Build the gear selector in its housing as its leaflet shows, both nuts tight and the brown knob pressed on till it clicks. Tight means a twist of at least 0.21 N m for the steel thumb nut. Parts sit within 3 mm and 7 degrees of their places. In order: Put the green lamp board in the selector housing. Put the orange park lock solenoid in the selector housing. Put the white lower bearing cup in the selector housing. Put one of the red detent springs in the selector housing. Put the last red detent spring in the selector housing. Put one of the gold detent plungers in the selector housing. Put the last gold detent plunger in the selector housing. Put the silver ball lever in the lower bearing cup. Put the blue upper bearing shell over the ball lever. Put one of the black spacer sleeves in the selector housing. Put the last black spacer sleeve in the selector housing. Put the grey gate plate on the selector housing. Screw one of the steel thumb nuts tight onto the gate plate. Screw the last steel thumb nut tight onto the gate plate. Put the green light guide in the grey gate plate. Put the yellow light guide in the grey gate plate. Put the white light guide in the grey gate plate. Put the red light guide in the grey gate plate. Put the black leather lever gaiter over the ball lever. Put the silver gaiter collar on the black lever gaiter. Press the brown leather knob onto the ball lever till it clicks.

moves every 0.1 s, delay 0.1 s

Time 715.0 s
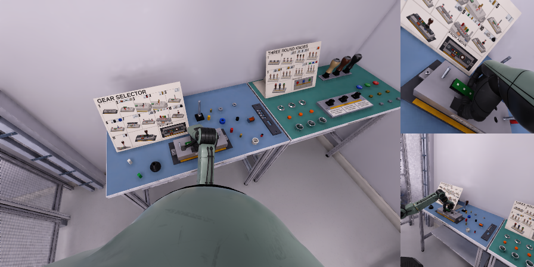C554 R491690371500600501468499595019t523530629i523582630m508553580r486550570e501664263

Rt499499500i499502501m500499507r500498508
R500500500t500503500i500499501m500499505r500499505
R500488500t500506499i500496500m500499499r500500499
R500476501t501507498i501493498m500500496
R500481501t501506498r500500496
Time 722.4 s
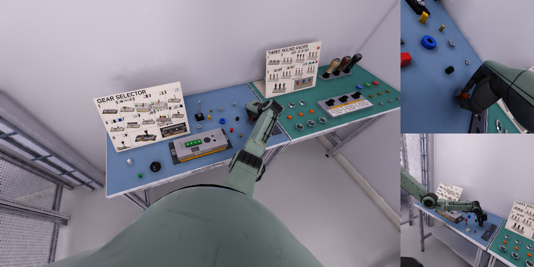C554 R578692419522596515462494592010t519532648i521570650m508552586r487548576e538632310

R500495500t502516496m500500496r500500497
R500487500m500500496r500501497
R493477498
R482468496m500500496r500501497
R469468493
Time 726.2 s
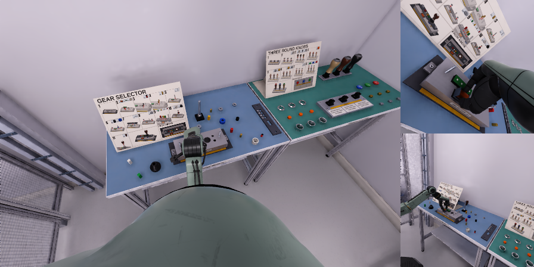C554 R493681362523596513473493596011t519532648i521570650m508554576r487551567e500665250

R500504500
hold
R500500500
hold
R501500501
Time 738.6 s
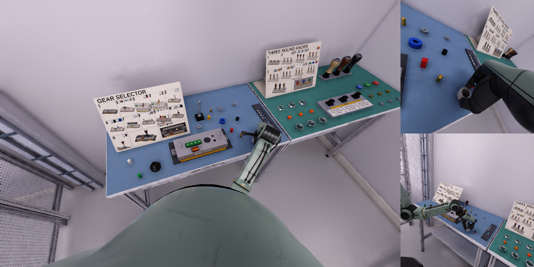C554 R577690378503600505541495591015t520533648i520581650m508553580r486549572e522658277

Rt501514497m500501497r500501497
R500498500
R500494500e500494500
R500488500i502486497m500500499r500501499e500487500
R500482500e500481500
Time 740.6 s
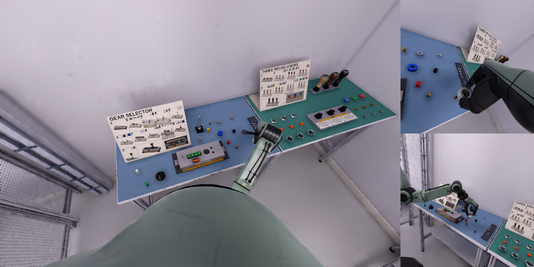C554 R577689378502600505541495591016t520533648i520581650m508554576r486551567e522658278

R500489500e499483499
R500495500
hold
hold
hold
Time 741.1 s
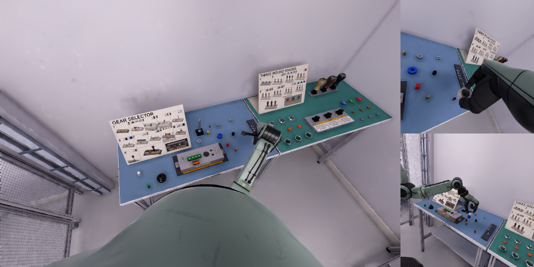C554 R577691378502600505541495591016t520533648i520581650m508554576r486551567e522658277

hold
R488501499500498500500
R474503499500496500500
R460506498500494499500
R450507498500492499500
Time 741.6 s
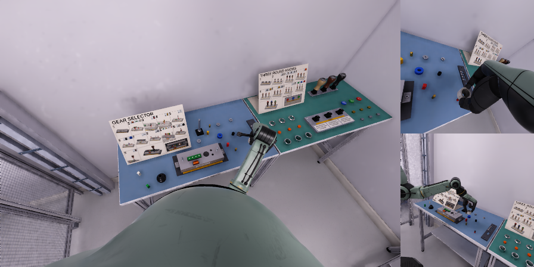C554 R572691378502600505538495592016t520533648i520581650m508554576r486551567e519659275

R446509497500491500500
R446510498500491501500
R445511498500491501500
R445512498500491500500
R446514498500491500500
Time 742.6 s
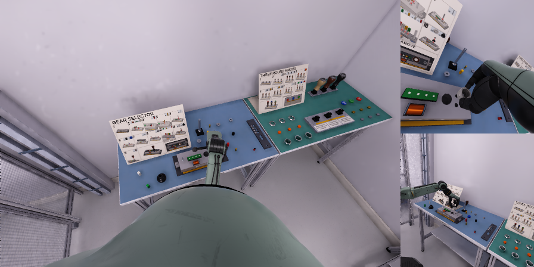C554 R513709375502600505506495600016t520533648i520581650m508554576r486551567e502664258

R491531500
R497523500
R500512500501499500500
R501504499
R501501500
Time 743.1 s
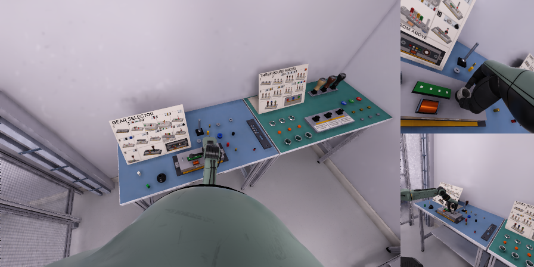C554 R509721375501600505503494600016t520533648i520581650m508554576r486551567e502665256

hold
R500500500
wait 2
R500501500
R499503500
R499504501
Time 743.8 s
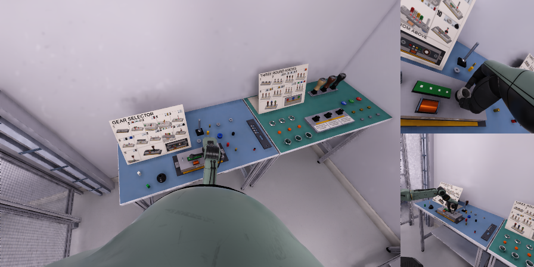C554 R509722375501600506504494600016t520533648i520581650m508554576r486551567e502665256

R499504501
R500504500
R500504500
R500504500
R500505500
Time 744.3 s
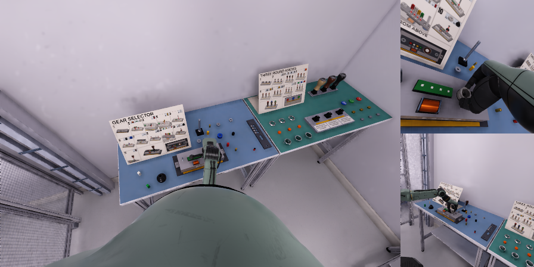C554 R509724375501600506504494600016t520532649i520581650m508554576r486551567e502665256

R500506500
R500501501500500500500
hold
hold
hold
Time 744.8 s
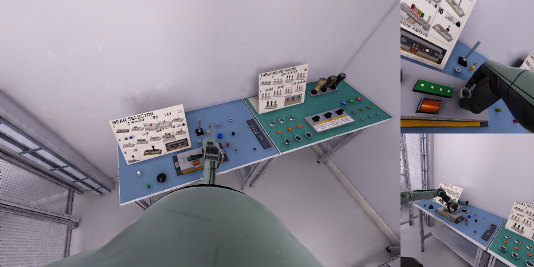C554 R509724376501600506504494600016t520532649i520580650m508554576r486551567e502665256

hold
hold
R500500500499500500500
R500498500
R500496500499500500500
R500496500
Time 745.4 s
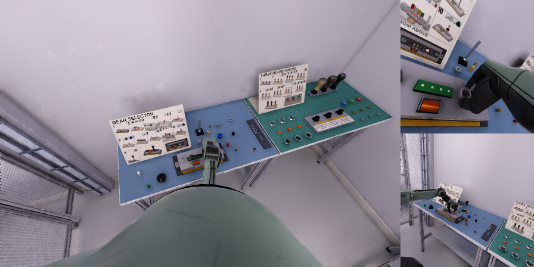C554 R509724375501600505504495600016t520532649i520580650m508554576r486551567e502665256

R500497500
hold
hold
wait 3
R500500501499500500500
R501501501498500501500
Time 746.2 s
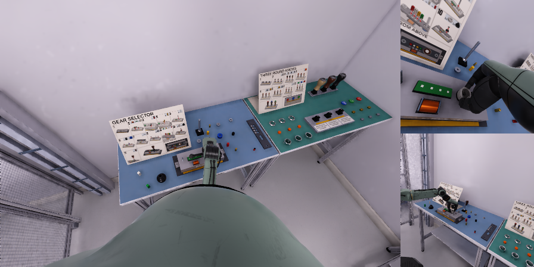C554 R509723375501600505504495600016t520532649i520580650m508554576r486551567e502665257

R501502502
R501504501
R500504500
R500504499
R500505499
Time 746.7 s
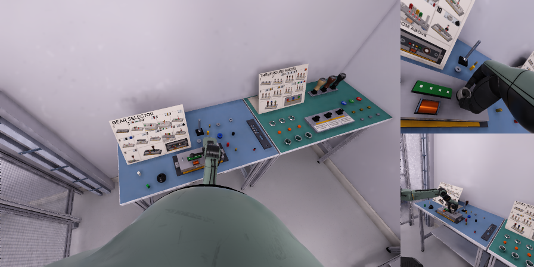C554 R509724376500600503504497600016t520532649i520580650m508554576r486551567e502664258

R500500501
R500500500
hold
hold
hold
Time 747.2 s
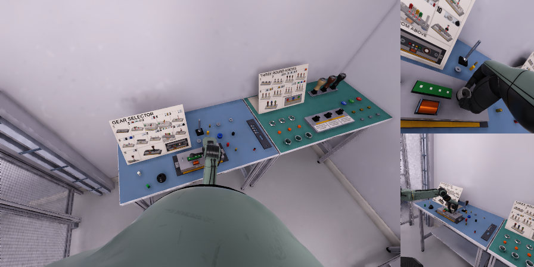C554 R509724376500600503504497600016t520532649i520580650m508554576r486551567e502664258

hold
hold
R500499499
R500497499
R500497500
R500497500
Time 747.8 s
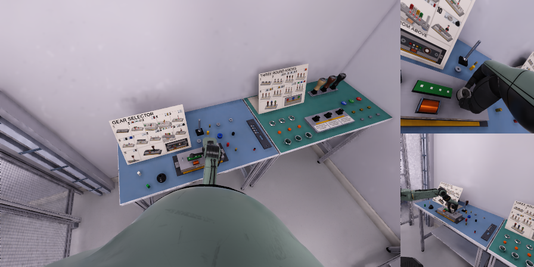C554 R509723376500600503504497600016t520532649i520580650m508554576r486551567e502664258

hold
hold
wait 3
R500500500499500501500
R500501500
R500503500
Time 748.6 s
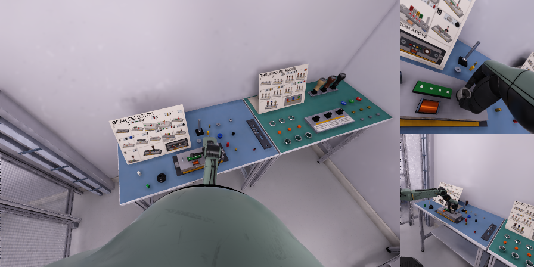C554 R509723376500600503504497600016t520532649i520580650m508554576r486551567e502664258

R500504500
R500504500
R500504500
R500504500
hold
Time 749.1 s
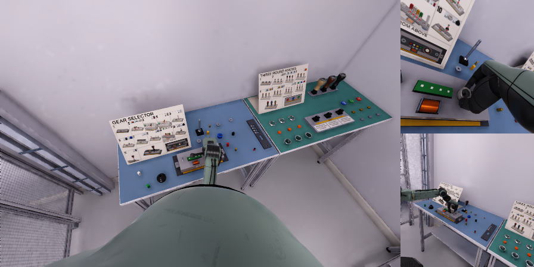C554 R509724376499600502504498600016t520532649i520580650m508554576r486551567e502664259

R500500501
hold
hold
R500501500
hold
hold
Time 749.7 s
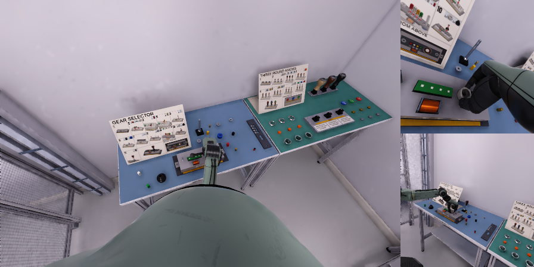C554 R509724376499600502504498600016t520532649i520580650m508554576r486551567e502664259

R501501502497500502500
R501501502495500503500
hold
R500499501
hold
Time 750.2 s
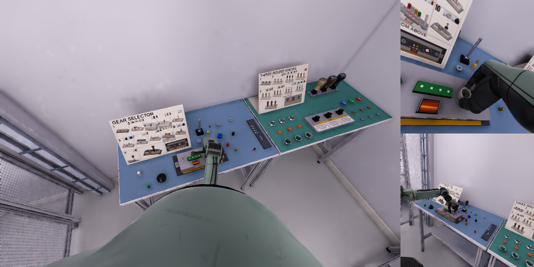C554 R509724376497600498504502600016t520532649i520580650m508554576r486551567e502664261

hold
hold
Rt501508498i501493498
Rt500501500i500501500
Rt500499500
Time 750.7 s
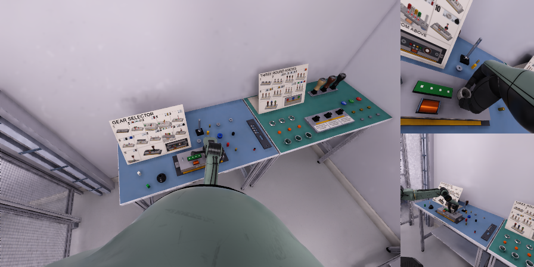C554 R509724376497600498504502600016t520532649i520580650m508554576r486551567e502664262

Ri500501500
Rt500499500
Ri500501500
Rt500495500i499505500m500500501r500500501
Rt500494500i499506500m500499506r500498506
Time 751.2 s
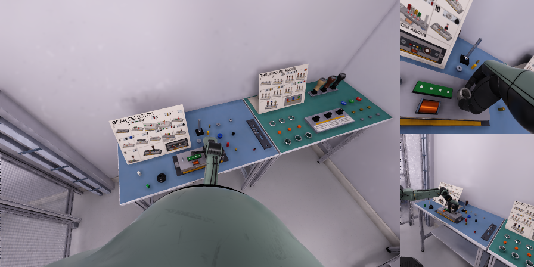C554 R509724376497600498504502600020t520529649i520582650m508554576r486551567e502664262

Rt500496500i500504500m500498509r500499506
Rm500498509r500499506
Rm500500507r500499506
Rm500501505r500499505
Rm500500503r500499504
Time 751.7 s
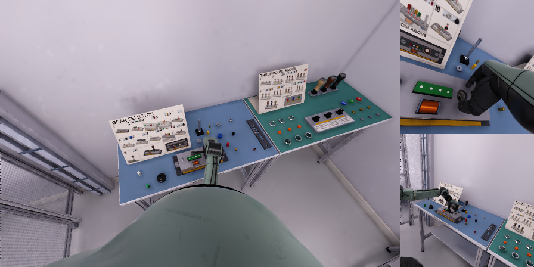C554 R509724376497600498504502600026t519524649i520588650m508551586r487550575e502664262

Rm500500502
R500495500
R500488500r500500501
R500477500
R500466500499500500500
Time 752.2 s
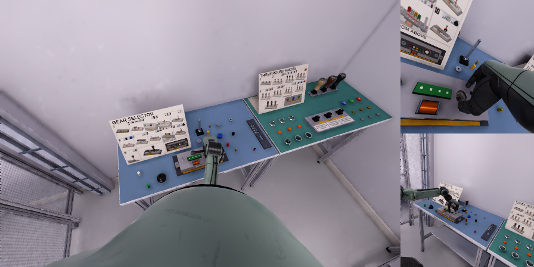C554 R509723376497600498504502600026t519524649i520588650m508552589r487549579e502664261

R501457500
R501451499
R502448497500501500500
R505449495500501499500
R507455493500501499500
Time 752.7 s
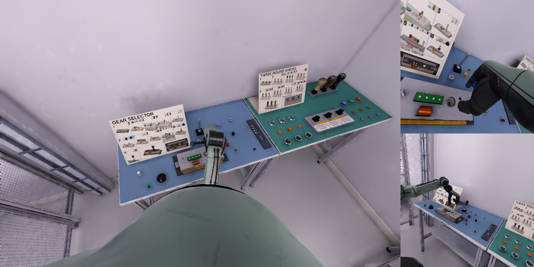C554 R509698375497600498504502600026t519525649i520588650m508552589r487549580e503664264

R508464491500502499500
R509474490500502499500
R508482492500502499500
R505490495500501499500
hold
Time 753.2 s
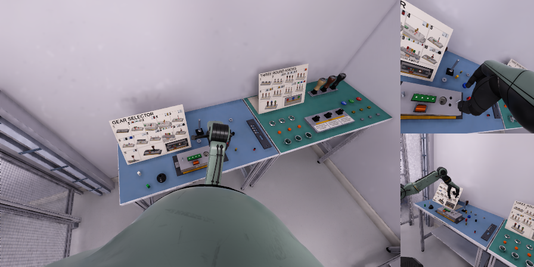C554 R514680370499600500508500600026t519525649i520588650m508552589r487549580e504663265

hold
hold
B502500501
R500499500 B509500504
B519500508
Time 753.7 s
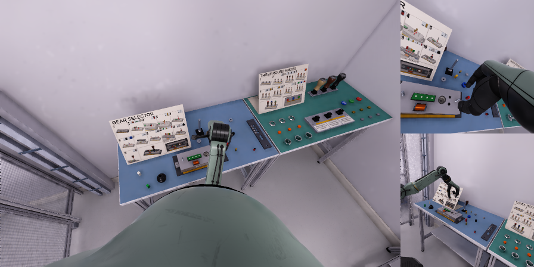C554 R514679370500600500508500600026t519525649i520588650m508552589r487549580e504663266

B529500512
B538501517
B545501520
B551501521
R499500500 B555501523
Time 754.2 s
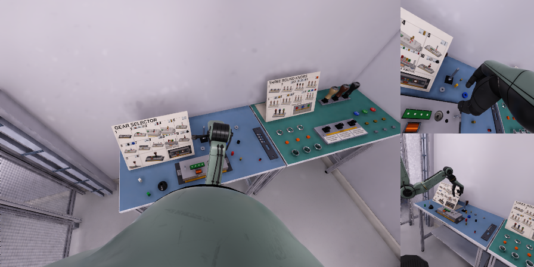C554 R514679370499600500508500600026t519525649i520588650m508552589r487549580e504663269

B558501525
R499501501 B559501525
B558501525
B556501524
B551501522
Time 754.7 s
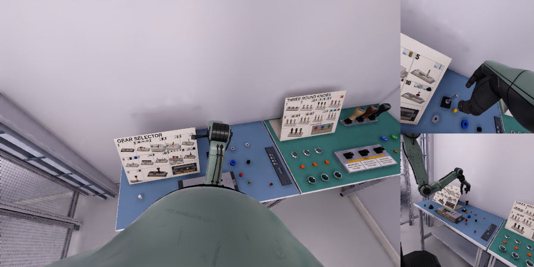C554 R514679370500600500508500600026t519525649i520588650m508552589r487549580e503663265

B545501520
B538501516
R501499498 B530501512
B520500508
B510500503
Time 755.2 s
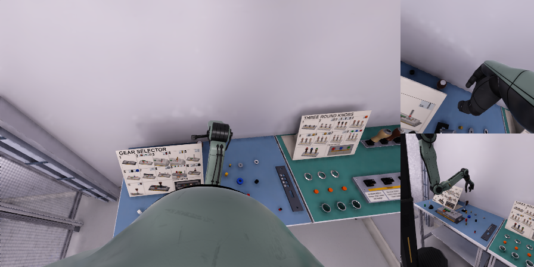C555 R514679370500600499508501600026t520525649i520588650m508552589r487549580e504663265

hold
hold
hold
hold
hold
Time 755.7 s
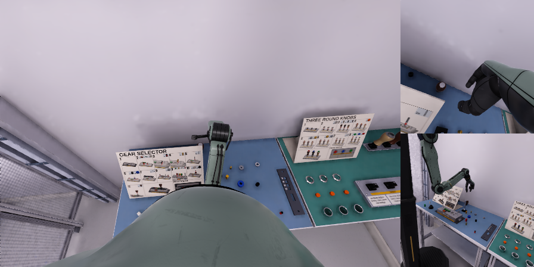C554 R514679370500600500508500600026t519525649i520588650m508552589r487549580e504663266

R500500501
hold
hold
hold
R500499501500499500500t500501500
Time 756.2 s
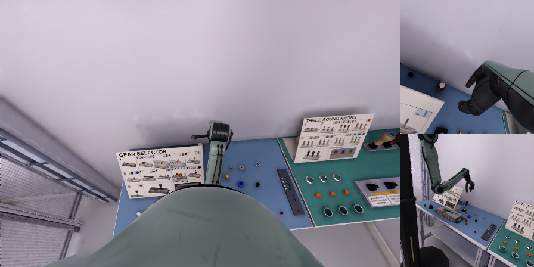C554 R514679370500600500508500600026t519525649i520588650m508552589r487549580e504663266

R500493502500496499500t500505500i500497500
R499487504499491498500t500506500i500493500
R495486505499484497500t500505500i500495500
R490489505499478496500t500505500i500495500
R485492505499475495500t500501500i500499500
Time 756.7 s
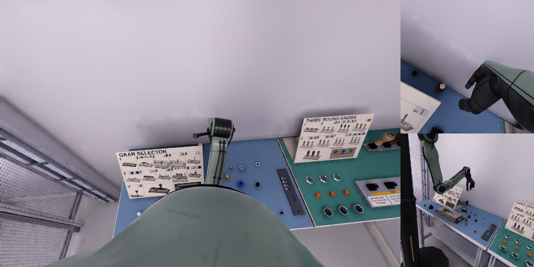C554 R513675371503600499493501600019t520530649i520583650m508552589r487549580e505662270

R481493505499474495500t500505499i500495499m500500499r500500499
R477494504500474495500t500501500i500499500m500501500r500499500
R475494503501474496500t500501500i500499500r500499500
R474495502501475496500t500505499i501495499m500500499r500500499
R472495502501475496500t500501500i500498500m500500501r500501500
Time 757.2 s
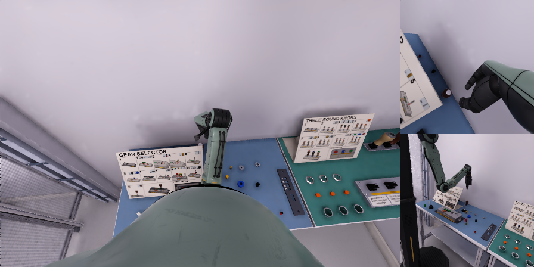C554 R503671374513599503447504585014t520533649i520580650m508552589r487548580e505660278

R470495502502474496500t500504499i500497499m499500500r500501499
R468495502503474496500t499498501i499502501m500500501r500500501
R466496501503475497500t500498500
R465496500503475497500i500501501
R464495500504475497500t500499500
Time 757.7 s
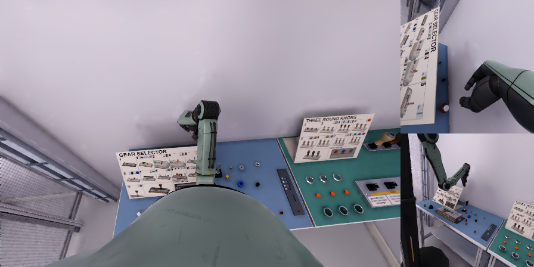C554 R486668375517597515414508550012t519535649i520579650m508552589r487548580e502657285

R462496500504475498500
R461496500504475498500
R460496500504475499500
R459496499505475499500
R458496499505475500500
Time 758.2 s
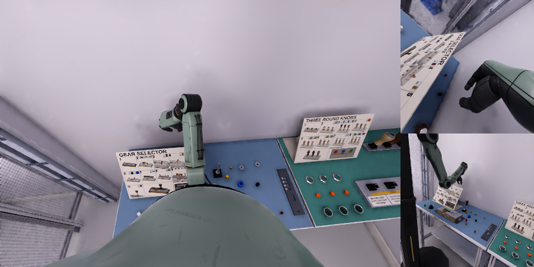C554 R464666376511595530401511504012t519534649i521578650m508552589r487548580e495654291

R456496498505474500500
R455496498505475501500
R456497499504478501500
R460498499503481501500
R469498498502487501500
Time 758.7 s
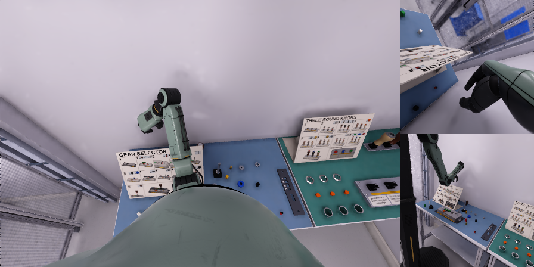C554 R439664376495591541410513459012t519534649i521578650m508552589r487548580e486650298

R478498498502492501500
R488498499
R496499499
R499500500
hold
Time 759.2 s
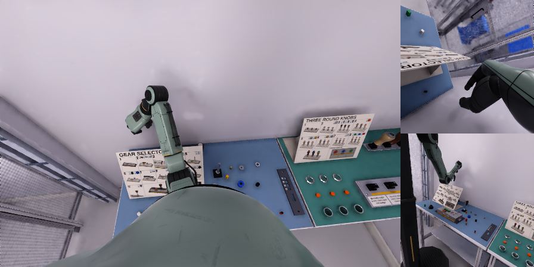C554 R428663375489590542416514447012t519534649i521578650m508552589r487548580e482647301

R500500500
hold
hold
R501512500497498499500
R501524500494497497500
R500530502494496497500
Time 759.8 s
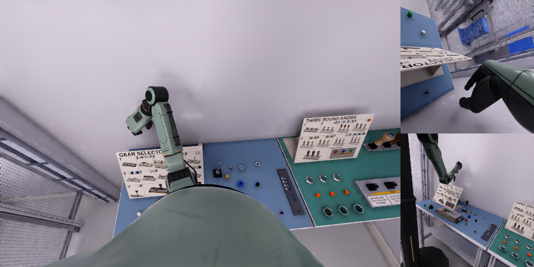C554 R428665375489591540417513446012t519534649i521578650m508552589r487548580e482647301

R498532502494496498500
R497533502495497500500
R496533501497498502500
R497533501498499502500
R498533501499500502500
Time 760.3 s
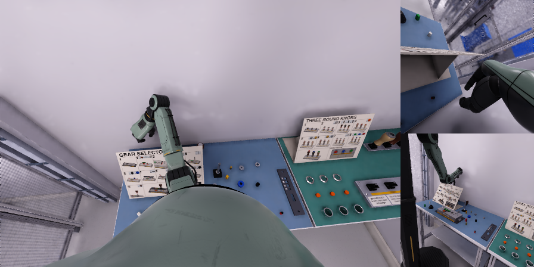C554 R427685375488595529421508440012t519534649i521578650m508552589r487548580e481646302

R500533501
R501534500500500501500
R502533501499501501500
R502533501499502500500
R503532502498505499500
